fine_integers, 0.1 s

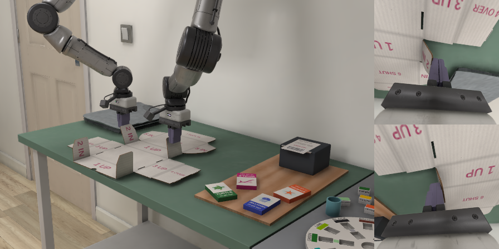R 3 -74 873, 0 0 -100, -3 100 0, 0. L -3 189 873, 0 0 -100, -3 100 0, 0. Base. Camera -997 -1097 1339, 69 67 -28, 70 -72 1
335,-7351,87272,405,-31385,-64,0,-281,18889,87257,429,-31395,-54,0,0,0,0

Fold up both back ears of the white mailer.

297,-4295,87083,400,-31394,-64,37,-137,15758,87017,433,-31402,-36,500,-2,-20,1
